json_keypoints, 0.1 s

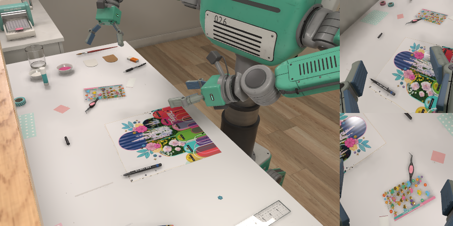R 439 -322 236, 51 36 -78, 45 -88 -11, 116. L 462 109 247, 30 -87 -39, -94 -34 2, 84. Base. Camera 937 612 682, -53 -61 -58, -76 65 0
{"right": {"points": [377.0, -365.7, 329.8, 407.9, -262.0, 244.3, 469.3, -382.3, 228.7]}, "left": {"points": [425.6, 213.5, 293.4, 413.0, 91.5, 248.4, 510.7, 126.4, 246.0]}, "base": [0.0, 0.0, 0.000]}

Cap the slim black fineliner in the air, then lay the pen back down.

{"right": {"points": [419.3, -357.8, 301.3, 455.0, -266.5, 217.0, 506.0, -347.0, 206.1]}, "left": {"points": [434.4, 198.7, 271.9, 448.9, 88.3, 217.0, 506.7, 115.6, 214.4]}, "base": [0.1, -0.1, 0.000]}
